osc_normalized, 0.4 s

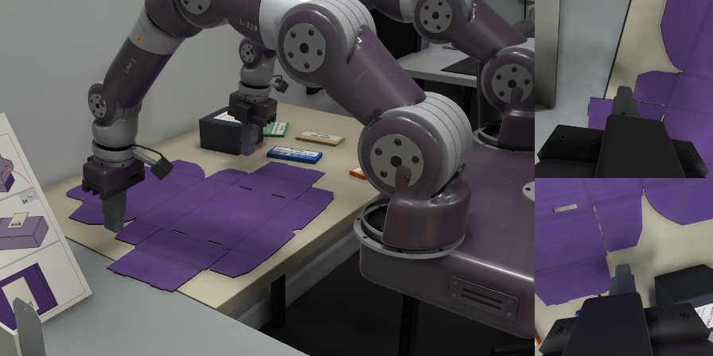R 617 -175 48, 14 2 -99, 98 12 15, 0. L 574 234 50, 16 2 -99, 12 -99 -1, 0. Base. Camera -216 809 543, 57 -72 -40, -79 -62 -1

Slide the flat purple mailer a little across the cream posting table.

[0.007, 0.002, -0.179, 0.000, 0.000, 0.000, 1.00, 0.004, -0.003, -0.186, 0.000, 0.000, 0.000, 1.00, 0.000, 0.000, 0.000]
